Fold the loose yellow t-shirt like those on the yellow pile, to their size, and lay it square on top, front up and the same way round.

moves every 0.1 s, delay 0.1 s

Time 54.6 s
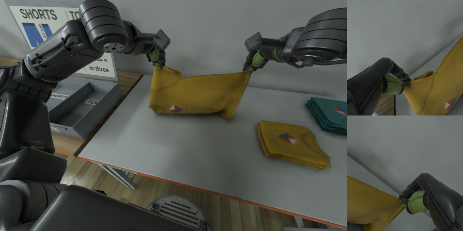C547 R568547353504591541510459591000t515542622i521548625m506548626r488547622l473549610e610505250 L490547356515591538466541415000t515461626i522448626m506451627r488453622l473451610e403543314

R510486503503501500500 L510497503502499499500
R510486504503501500500 L511497503
R511487505503501499500 L512497503
R512488506503501499500e500498498 L512497503501500500500
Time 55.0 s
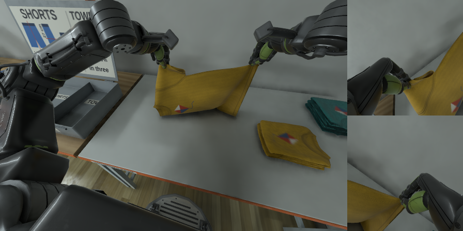C547 R572542355505589544512455589000t515542622i521548625m506548626r488547622l473549610e611505249 L494546358515590540468543416000t515461626i522448626m506451627r488453622l473451610e407543316

R513490506503502499500 L512497502501499500500
R512492506503502500500 L512497501
R513494506503503500500 L513498502
R514494507503503499500 L514498502500499499500
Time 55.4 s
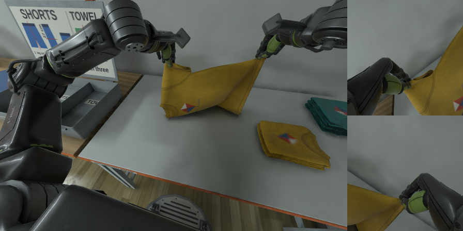C547 R577538358507587548513451586000t515542622i521548625m506548626r488547622l473549610e611505248 L499546360515590541468544416000t515461626i522448626m506451627r488453622l473451610e412542319

R513495508503503499500 L514498501
R512496508502503500500 L512498500501499500500
R510497506502503500500 L510498499
R506498504502502499500 L507498499
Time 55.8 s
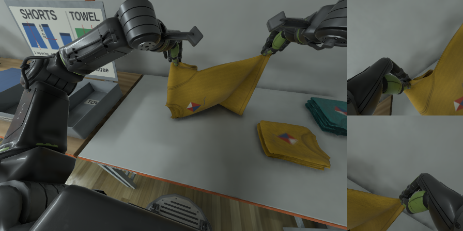C547 R583536362510586551517448584000t515542622i521548625m506548626r488547622l473549610e611506249 L505545361515590541470544415000t515461626i522448626m506451627r488453622l473451610e418541322

R503498501 L503498499
hold
hold
L500499499
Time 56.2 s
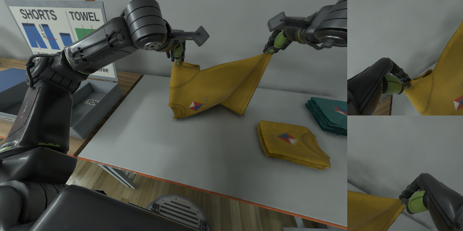C547 R585536363511585552518447583000t515542622i521548625m506548626r488547622l473549610e611506250 L507545361515590542470544416000t515461626i522448626m506451627r488453622l473451610e420540323

hold
hold
hold
R499499499
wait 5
R498501496499500500500 L498498499499500500500
